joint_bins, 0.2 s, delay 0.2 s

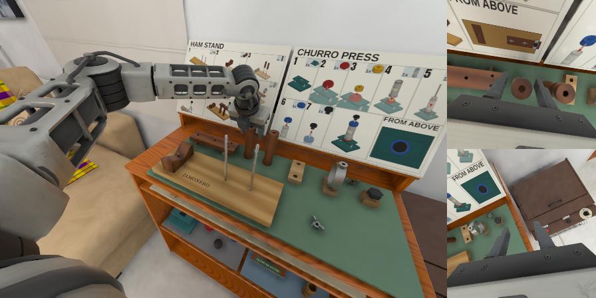R joints 78 65 -45 122 -107 109 60, 434 -317 260, 51 -14 -85, -26 -97 0, 50. L joints 98 36 -100 88 -103 67 49, 589 161 117, 44 -5 -90, -12 -99 0, 55. Torso joints 340. Base. Camera 117 38 425, 70 34 -62, 44 -90 0

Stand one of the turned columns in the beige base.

128 128 128 128 128 128 128 115 128 128 128 128 129 128 127 38 128 128 128 128
